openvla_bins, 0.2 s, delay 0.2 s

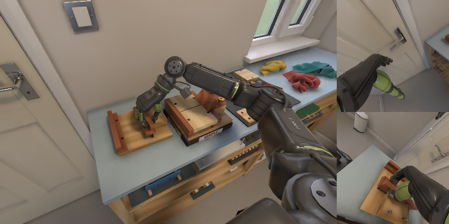R -71 37 577, -4 73 69, -90 27 -34, 13, tips 16 32 124, 24 60 125, 7 60 125, -10 43 56, -22 42 51. L -499 19 263, 0 73 69, 45 61 -65, 96, tips 15 12 123, 21 -106 124, 4 -106 125, -13 -107 122, -28 -104 102. Base. Camera 512, 0 -73 -69

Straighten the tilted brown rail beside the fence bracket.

128 130 128 135 125 130 0 128 128 128 128 128 128 128 128 128 128 128 128 128 128 128 128 128 128 128 128 128 255 128 128 128 128 128 128 128 128 128 128 128 128 128 128 128 128 128 128
